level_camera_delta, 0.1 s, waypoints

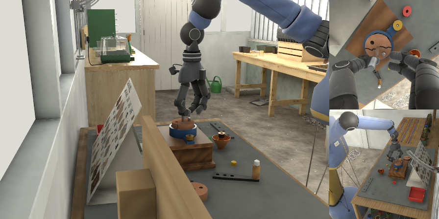R 88 311 1064, 1 100 0, 62 0 78, 21, tips 0 -22 159, 15 21 160, -15 21 160. Base. Camera 487, 0 27 96, 100 1 0

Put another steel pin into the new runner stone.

R499509499500500500495t500502500i500498500m500498500 B500500500
